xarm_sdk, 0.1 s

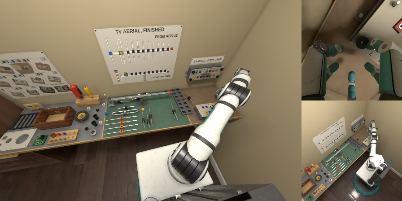R 466 -603 68, 0 0 -100, 33 94 0, 64, tips 0 -39 147, 52 -11 148, 24 32 146, -24 33 147, -38 -12 147. Base. Camera 15 167 758, 63 -14 -77, -23 -97 0
arm.set_servo_cartesian([465.9, -602.5, 68.5, 179.9, -0.3, 160.6])
arm.set_gripper_position(343)
arm.move_thumb(0.0, -39.5, 146.5)
arm.move_index(52.5, -10.6, 147.9)
arm.move_middle(23.5, 32.4, 146.3)
arm.move_ring(-23.7, 32.6, 146.7)
arm.move_little(-38.2, -12.3, 146.5)
base.move(0.0, 0.0, 0.0)

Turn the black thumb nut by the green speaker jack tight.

arm.set_servo_cartesian([473.3, -616.0, 67.3, 179.9, 0.2, 160.8])
arm.set_gripper_position(347)
arm.move_thumb(0.0, -40.2, 146.5)
arm.move_index(32.9, -5.9, 144.7)
arm.move_middle(23.6, 32.6, 146.6)
arm.move_ring(-23.7, 32.7, 146.6)
arm.move_little(-38.3, -12.4, 146.5)
base.move(0.2, 0.1, 0.1)
